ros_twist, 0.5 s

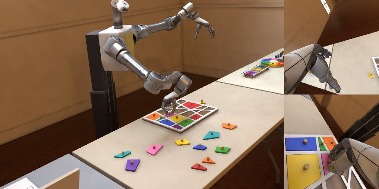R 417 -145 42, 0 0 -100, -99 -13 0, 23, tips 15 31 133, 26 72 135, 6 69 135, -11 43 68. L 625 265 476, 0 0 -100, -100 0 0, 104, tips 9 10 133, 25 -112 135, 7 -113 135, -11 -113 131. Base. Camera 740 -1994 892, -25 90 -35, 97 24 -7

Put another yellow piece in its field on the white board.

right_twist: {linear: {x: 0.051, y: -0.136, z: 0.066}, angular: {x: 0.00, y: 0.01, z: -0.19}}
right_gripper: {position: 0.025}
right_thumb: {thumb_x: 0.001, thumb_y: 0.000, thumb_z: 0.001}
right_index: {index_x: 0.000, index_y: 0.002, index_z: 0.001}
right_middle: {middle_x: -0.001, middle_y: -0.001, middle_z: 0.000}
right_ring: {ring_x: 0.000, ring_y: -0.001, ring_z: 0.005}
left_twist: {linear: {x: 0.000, y: 0.000, z: 0.000}, angular: {x: 0.00, y: 0.00, z: 0.00}}
left_gripper: {position: 0.104}
left_thumb: {thumb_x: 0.000, thumb_y: 0.000, thumb_z: 0.000}
left_index: {index_x: 0.000, index_y: 0.000, index_z: 0.000}
left_middle: {middle_x: 0.000, middle_y: 0.000, middle_z: 0.000}
left_ring: {ring_x: 0.000, ring_y: 0.000, ring_z: 0.000}
cmd_vel: {linear: {x: 0.000, y: 0.000}, angular: {z: 0.000}}
